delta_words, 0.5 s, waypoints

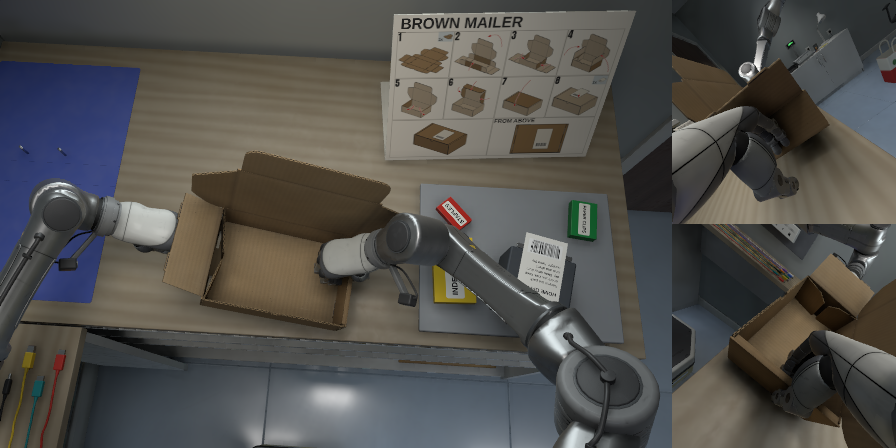R 12 986 237, -1 100 0, -100 -1 4, 5, tips 16 34 134, 22 54 130, 6 57 131, -11 58 130. L -265 937 273, 30 95 -1, -95 30 10, 46, tips 14 -20 134, 25 -85 136, 6 -80 135, -12 -85 131. Base. Camera 1882, 0 94 33, 100 0 0

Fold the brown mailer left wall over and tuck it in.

R left 7 ccw 1 close 5t503527490i501500501m500503501r500502501 L right 5 down 2 near 1 cw 1 tipleft 4 open 7t500499500i500504500m501478502r500504500
